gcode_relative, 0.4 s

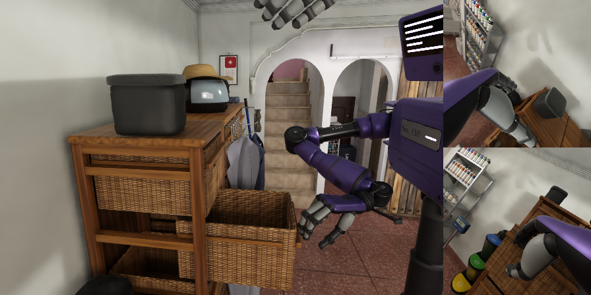R 484 86 179, 57 22 -79, 73 31 61, 76, tips 26 31 218, 42 133 220, 11 133 219, -17 71 116, -37 69 104. L 640 370 993, 59 -65 -48, -52 -76 39, 168, tips 26 19 216, 37 -182 218, 7 -183 219, -22 -184 213, -49 -181 180. Camera 678 1065 802, 17 -95 -25, -98 -18 -1

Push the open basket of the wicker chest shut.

T1 G91 G1 X60.6 Y0.7 Z-0.2 A0.0 B0.0 C0.0 S76.0
T1 M100 (middle) -0.9 1.4 1.1
